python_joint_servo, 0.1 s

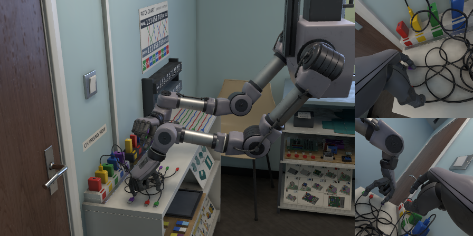R joints 37 -11 64 70 -66 -77, 647 70 141, 27 68 -68, 21 64 74, 8, tips 21 28 125, 22 67 125, 5 34 76, -11 32 67, -26 33 61. L joints 29 -8 72 -16 -74 21, 618 229 28, -14 -5 -99, -94 -30 15, 47, tips 15 -4 123, 24 -88 124, 5 -43 74, -11 -40 66, -27 -38 60. Torso joints 457. Base. Camera 408 1568 785, 6 -94 -34, -100 -6 -3
right.servo_j([0.639, -0.196, 1.117, 1.217, -1.159, -1.347])
right.gripper.move(0.008)
right.move_thumb(0.021, 0.028, 0.125)
right.move_index(0.022, 0.067, 0.125)
right.move_middle(0.005, 0.034, 0.076)
right.move_ring(-0.011, 0.032, 0.067)
right.move_little(-0.026, 0.033, 0.061)
left.servo_j([0.507, -0.135, 1.255, -0.286, -1.293, 0.358])
left.gripper.move(0.047)
left.move_thumb(0.015, -0.004, 0.123)
left.move_index(0.024, -0.088, 0.124)
left.move_middle(0.005, -0.043, 0.074)
left.move_ring(-0.011, -0.040, 0.066)
left.move_little(-0.027, -0.038, 0.060)
torso.move(0.457)
base.move(0.000, 0.000, 0.000)

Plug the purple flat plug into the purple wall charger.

right.move_thumb(0.021, 0.027, 0.124)
right.move_middle(0.005, 0.034, 0.077)
right.move_ring(-0.010, 0.032, 0.068)
left.servo_j([0.507, -0.135, 1.265, -0.285, -1.304, 0.355])
left.move_thumb(0.015, -0.005, 0.123)
left.move_index(0.025, -0.089, 0.124)
left.move_middle(0.005, -0.043, 0.073)
left.move_ring(-0.012, -0.040, 0.065)
left.move_little(-0.027, -0.038, 0.059)
